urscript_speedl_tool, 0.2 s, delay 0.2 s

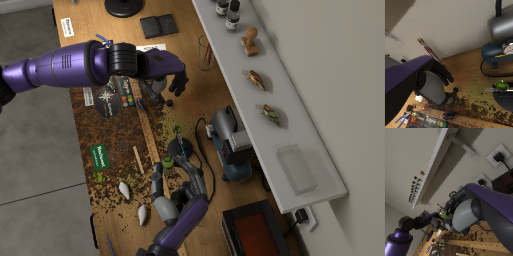R -52 1121 534, -36 0 93, 93 0 36, 26, tips 26 54 217, 41 106 220, 11 106 219, -17 75 98, -39 73 89. L -71 1294 907, 0 100 -2, -69 -2 -73, 42, tips 26 -48 218, 42 -116 219, 11 -116 219, -18 -70 116, -38 -68 105. Camera 1366, 1 86 51, 100 -1 0

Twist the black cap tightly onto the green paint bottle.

speedl(in_tool([0.000, 0.000, 0.000, 0.00, 0.00, 0.00]), a=5) # right
rq_move(237) # right
set_thumb([0.000, 0.000, 0.000]) # right
set_index([0.000, 0.000, 0.000]) # right
set_middle([0.000, 0.000, 0.000]) # right
set_ring([0.000, 0.000, 0.000]) # right
set_little([0.000, 0.000, 0.000]) # right
speedl(in_tool([0.000, 0.000, 0.000, 0.00, 0.00, 0.00]), a=5) # left
rq_move(191) # left
set_thumb([0.000, 0.000, 0.000]) # left
set_index([0.000, 0.000, 0.000]) # left
set_middle([0.000, 0.000, 0.000]) # left
set_ring([0.000, 0.000, 0.000]) # left
set_little([0.000, 0.000, 0.000]) # left
